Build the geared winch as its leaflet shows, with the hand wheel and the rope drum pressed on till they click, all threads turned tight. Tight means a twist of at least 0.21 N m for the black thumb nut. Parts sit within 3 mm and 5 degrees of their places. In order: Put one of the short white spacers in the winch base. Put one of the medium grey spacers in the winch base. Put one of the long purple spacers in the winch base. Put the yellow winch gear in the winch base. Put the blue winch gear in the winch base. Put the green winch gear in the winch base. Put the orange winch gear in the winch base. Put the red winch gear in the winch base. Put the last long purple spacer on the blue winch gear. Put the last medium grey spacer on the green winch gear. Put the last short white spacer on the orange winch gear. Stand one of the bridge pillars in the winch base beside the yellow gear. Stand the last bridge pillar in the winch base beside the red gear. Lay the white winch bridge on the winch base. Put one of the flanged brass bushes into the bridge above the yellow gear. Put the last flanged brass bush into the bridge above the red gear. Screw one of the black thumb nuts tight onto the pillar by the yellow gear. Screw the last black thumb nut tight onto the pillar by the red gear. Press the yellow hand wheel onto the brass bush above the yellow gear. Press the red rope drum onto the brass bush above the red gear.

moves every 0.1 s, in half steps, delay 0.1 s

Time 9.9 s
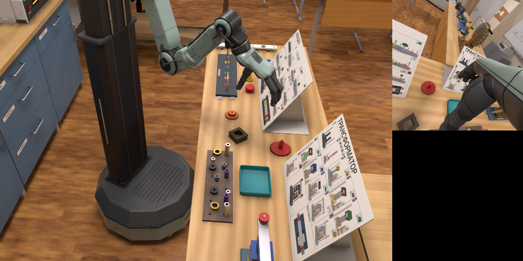C542 R554693520500600500588500452115t519487648i527625649m505626650r484626645e480694573

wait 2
Ri501500500m501500500r500488501
Ri502500500m502500500r500451492
Ri503500500m502500500r502430465
Rm502500500r503442438
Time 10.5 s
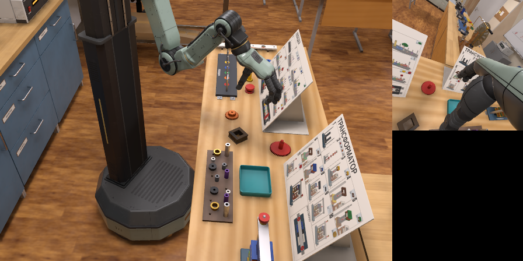C542 R554693520500600500588500452115t519487648i529625649m507626650r483574634e480694573

Rr503474446
hold
Rr500500492
Ri500499500
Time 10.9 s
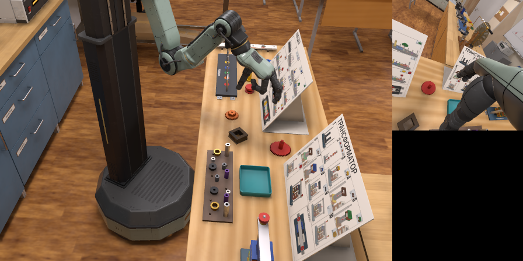C542 R554693520500600500588500452115t519487647i530625649m508626650r486548581e480694573

R487514494500498500500t500504501i500494501m500496500
R465538483500494500500t500507501i500491501m500493500
R447558474500490500500t500509501i500489500m500490500
R438568470500486500500t500510500i500490500m500490500
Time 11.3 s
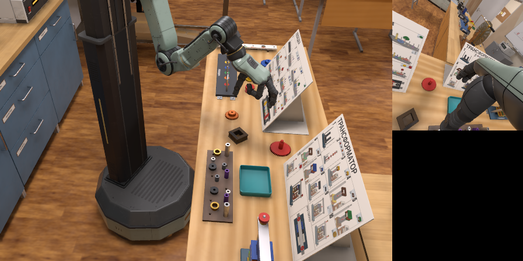C542 R549699518500600500589500455107t520493649i530617650m508620650r486548580e476696575

R434570468500486500500t500510500i500490500m500489500
R434572468500488500500t500511500i500490500m500489500
R436572468500488500500t500510500i500489500m500489500
R434574468500488500500t500511500i500490500m500490500
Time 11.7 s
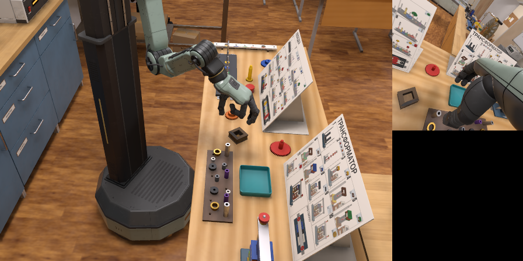C542 R535715511500600501594500465080t520506649i530603650m508606650r486548580e466699579

R436574468498488500500t500511500i500490500m500490500
R441574471498488500500t500510500i500489500m500489500
R451568476500490500500t500510500i500489500m500489500
R465556483500492502500t500509500i500489500m500489500
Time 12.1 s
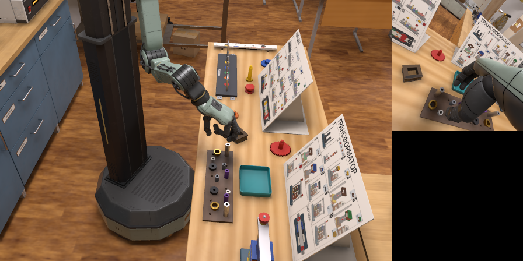C542 R520733504501600501597499475050t520520649i530587650m508590650r487548580e459700583

R478536491498496502500t500509500i500494500m500489500
R491514495t500510500i500494500m500495500
R500502500t500509500i500496500m500495500
Rt500504500m500496500
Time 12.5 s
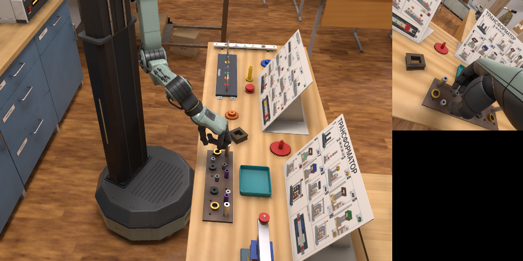C542 R517738502500600500597500477031t520531649i530580650m508581650r487548580e458700583

Rm500499500
R500514500500496500500t500507498i500496499m500497499r500500498
R500536500500492500500t500502500i500499500m500499500r500500499
R500552500500490500500t500506499i500497499m500496499r500500498
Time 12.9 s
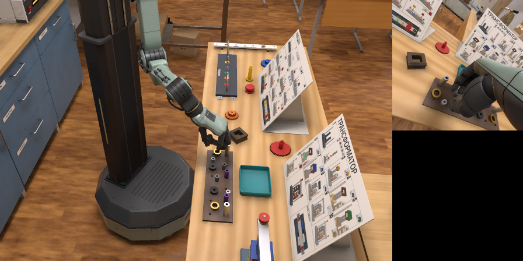C542 R518740502500600500598500479021t520536648i530576650m508578650r486548579e458700583

R500560500500490500500t500498500i500502500m500500501r500500501
R500554500500492500500t500498500m500501500
R500542500i500502501m500500501
R500528500t500502501i500497501m500496500
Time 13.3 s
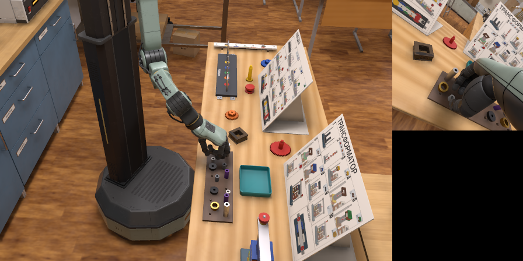C542 R518752502500600500599500485022t520536648i530577650m508577650r487548580e458700582

R500522500t500504501i500495500m500495500
R500512500t500504500i500493499m500494499
R500504500t500505500i500494500m500495500
Rt500505500i500495500m500495500
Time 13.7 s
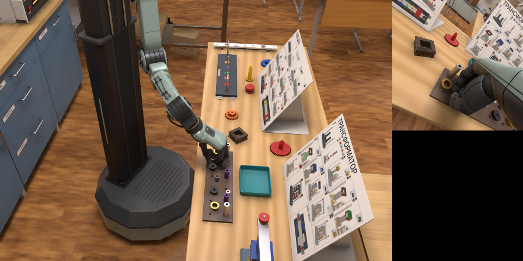C542 R518756502500600500599500485013t520539649i530571650m508571650r486548580e458700583

Rt500505500i500495500m500495500
Rt499500500m500495500
Rt500505498m500499499r500500499
Rt501510496i499496498m500498497r500500497
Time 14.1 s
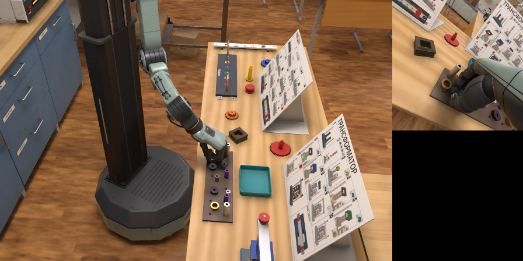C542 R518756502500600500599500485007t520541649i531567650m508567650r486548580e458700583

Rt501516495i499495498m500496497r500500496
Rt501513496r500500496
R500478502i499494498m500494498r500500496
R501446504500498500500r500500497
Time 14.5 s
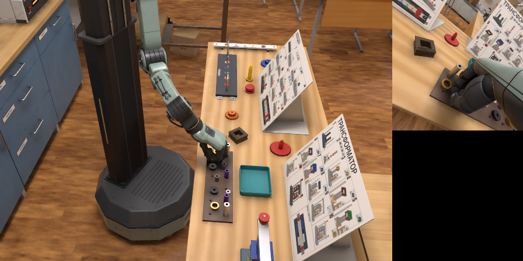C542 R518756502500600500599500485005t520544648i531568650m508568650r487548575e458700583

R503420516500496500500m499494497r500501497
R505410530500494500500r500501497
R508414547500492500500
R513426565502492500500r500501497
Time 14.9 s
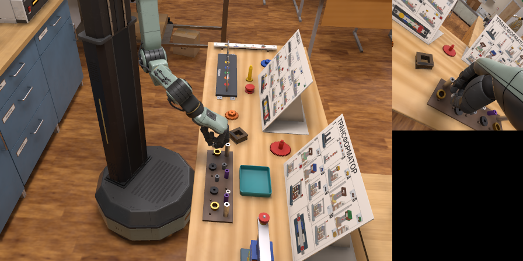C542 R519736509500600499599500489005t520544648i531567650m508567649r486549571e458701585

R515440581502490502500
R516450588502488502500
R515462595502488500500i498493497r500502498
R516472599502488500500
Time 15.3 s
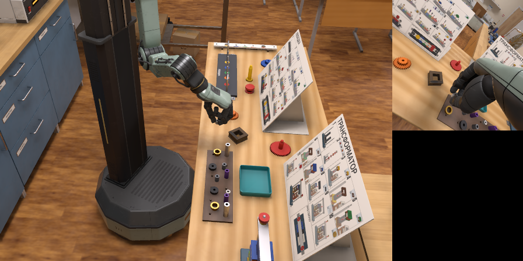C542 R522724527500600499600500497005t520544648i531567650m508567649r486551568e455701594

R516478601504488499500
R516480601504488499500
R516482601502488500500
R517482603502488500500
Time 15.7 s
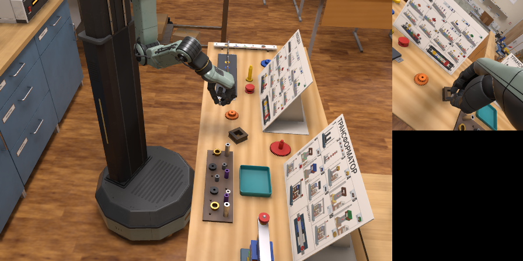C542 R525720550500600499600500506005t520544648i530567650m508567649r486552567e449702604

R517482603502490500500
R518484600502490500500
R518484598502488500500
R516482599502488500500
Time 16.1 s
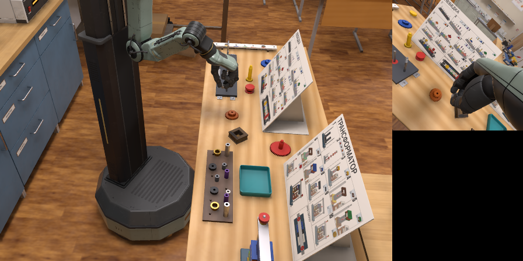C542 R529716572499600499599501514005t520544648i530567650m508567649r486552567e441701608

R515484595504488497500
R515484591504490497500
R515484589502490500500
R517484588502490500500
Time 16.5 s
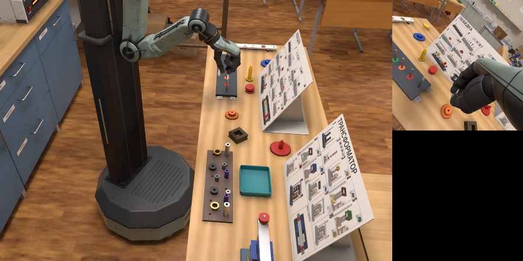C542 R532712592499600499598501522005t520544648i530567650m508567649r486552567e436700605

R516484587504490499500
R516484587502490500500
R515486589502490500500
R515484591502488500500
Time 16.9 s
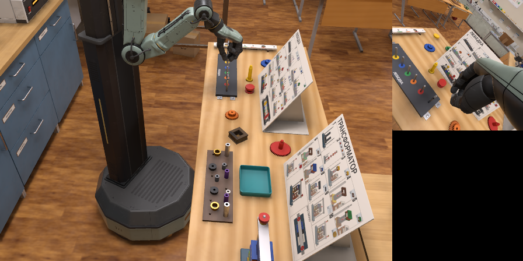C542 R536708611499600499596501529005t520544648i530567650m508567649r486552567e439701600

R515484591502488500500
R517484592504490499500
R518484598504490499500
R518486600502488500500
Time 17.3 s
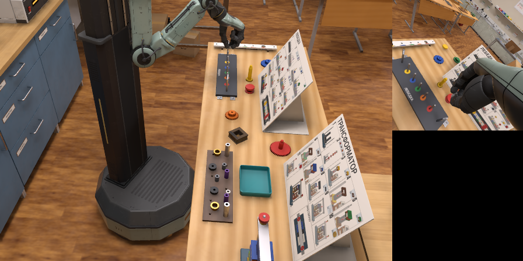C542 R539705629500600499593501536005t520544648i530567650m508567649r486552567e446702598

R516488601502488500500
R515494589502490500500
R512504571502492500500
R507508545502494500500
